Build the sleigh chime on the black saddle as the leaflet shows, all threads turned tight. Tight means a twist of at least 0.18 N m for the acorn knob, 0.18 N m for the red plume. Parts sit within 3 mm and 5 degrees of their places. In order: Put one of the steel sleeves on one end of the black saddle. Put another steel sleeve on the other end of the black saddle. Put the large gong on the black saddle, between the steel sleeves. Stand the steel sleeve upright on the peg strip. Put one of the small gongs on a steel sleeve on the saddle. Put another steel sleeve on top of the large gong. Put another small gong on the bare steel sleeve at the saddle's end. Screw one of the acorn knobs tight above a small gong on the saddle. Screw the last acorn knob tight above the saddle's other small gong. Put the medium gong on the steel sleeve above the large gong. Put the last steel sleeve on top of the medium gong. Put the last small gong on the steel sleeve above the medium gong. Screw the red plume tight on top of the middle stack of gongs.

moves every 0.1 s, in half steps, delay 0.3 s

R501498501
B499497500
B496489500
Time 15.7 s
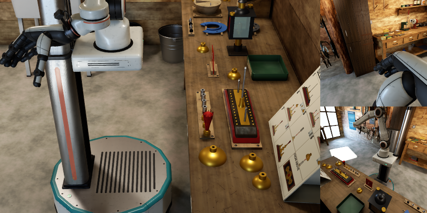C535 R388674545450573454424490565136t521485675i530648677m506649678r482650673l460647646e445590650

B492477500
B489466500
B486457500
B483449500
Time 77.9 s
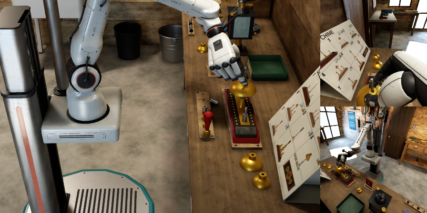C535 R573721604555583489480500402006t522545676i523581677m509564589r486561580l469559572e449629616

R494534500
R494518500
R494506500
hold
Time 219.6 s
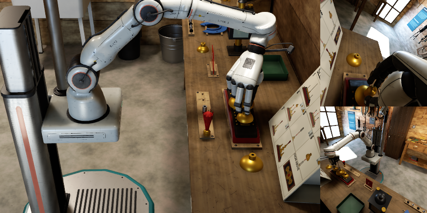C535 R573733580499600500454500411030t520540676i534591678m509592677r486559583l469558575e483648609

R497496500499414499500r500500503l500500503
R494498500500414497500r500500503
R494496500500418497500r500500503
R496496498500426497500l501500500
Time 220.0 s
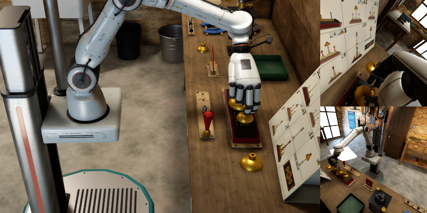C535 R573733580499600500516500401030t521541677i534592678m509592677r486558589l470556583e465635609

R499496499500432497500r500499502
R497496497500444497500
R497496497501456499500
R497498497501460499500
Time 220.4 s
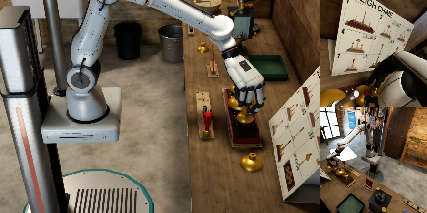C535 R573733580499600500570501428030t521541677i534592678m509592677r486558593l469556585e451629606

R497498497501460499500
R497498497501462499500
R497498497501462499500
R497500497501464499500
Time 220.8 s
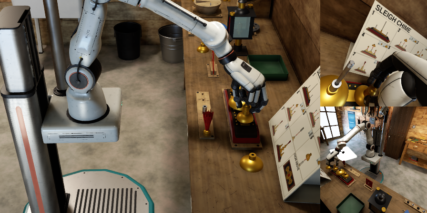C535 R573733580499600499591501459030t521541677i534592678m509592677r486557594l470556585e447628604

R499500499501464499500
R499500499503462500500
R499498499501458501500
R499498499501456499500
